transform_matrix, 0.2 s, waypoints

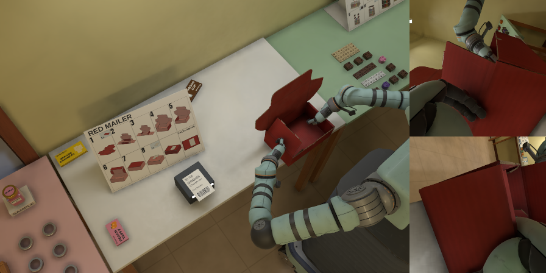R 449 -117 802, 46 4 -89, -5 100 2, 15, tips 11 17 107, 17 40 99, 4 49 102. L 442 131 857, 51 -35 -79, -6 90 -43, 45, tips 13 -5 105, 17 -58 105, 1 -67 104. Base. Camera 5 855 2404, 38 -31 -87, -66 -76 -1
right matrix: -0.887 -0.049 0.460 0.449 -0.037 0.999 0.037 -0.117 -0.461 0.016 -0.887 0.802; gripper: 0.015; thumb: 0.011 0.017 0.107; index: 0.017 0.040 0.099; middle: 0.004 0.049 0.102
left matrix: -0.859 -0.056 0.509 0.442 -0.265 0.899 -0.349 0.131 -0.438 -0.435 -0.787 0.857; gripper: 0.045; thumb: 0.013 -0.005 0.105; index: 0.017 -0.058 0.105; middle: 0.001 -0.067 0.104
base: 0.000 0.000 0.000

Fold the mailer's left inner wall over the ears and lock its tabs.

right matrix: -0.885 -0.049 0.463 0.451 -0.037 0.999 0.034 -0.121 -0.464 0.013 -0.886 0.801; gripper: 0.000; thumb: 0.017 0.066 0.085; index: 0.017 0.038 0.098; middle: 0.004 0.047 0.101
left matrix: -0.859 -0.063 0.508 0.443 -0.284 0.884 -0.370 0.135 -0.426 -0.462 -0.778 0.859; gripper: 0.080; thumb: 0.013 -0.004 0.105; index: 0.024 -0.106 0.095; middle: 0.004 -0.086 0.105
